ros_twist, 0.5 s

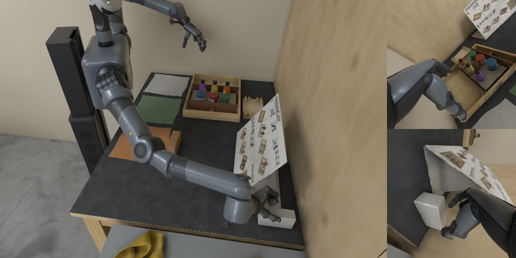R 610 -657 908, 77 -25 -59, 30 95 -1, 36, tips 17 10 124, 27 82 125, 6 44 74, -13 40 66. L 479 320 1096, 0 -1 -100, -86 50 0, 96, tips 17 13 122, 29 -105 124, 6 -107 124, -13 -40 67. Base. Camera 242 -1100 1679, 13 76 -64, 99 -16 1

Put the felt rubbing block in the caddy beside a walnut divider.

right_twist: {linear: {x: 0.021, y: -0.002, z: -0.045}, angular: {x: 0.00, y: -0.02, z: 0.00}}
right_gripper: {position: 0.037}
right_thumb: {thumb_x: 0.000, thumb_y: -0.010, thumb_z: 0.000}
right_index: {index_x: 0.000, index_y: 0.009, index_z: 0.000}
right_middle: {middle_x: 0.000, middle_y: 0.000, middle_z: 0.003}
right_ring: {ring_x: 0.000, ring_y: 0.000, ring_z: 0.000}
left_twist: {linear: {x: 0.000, y: 0.000, z: 0.000}, angular: {x: 0.00, y: 0.00, z: 0.00}}
left_gripper: {position: 0.096}
left_thumb: {thumb_x: 0.000, thumb_y: 0.000, thumb_z: 0.000}
left_index: {index_x: 0.000, index_y: 0.000, index_z: 0.000}
left_middle: {middle_x: 0.000, middle_y: 0.000, middle_z: 0.000}
left_ring: {ring_x: 0.000, ring_y: 0.000, ring_z: 0.000}
cmd_vel: {linear: {x: 0.000, y: 0.000}, angular: {z: 0.000}}
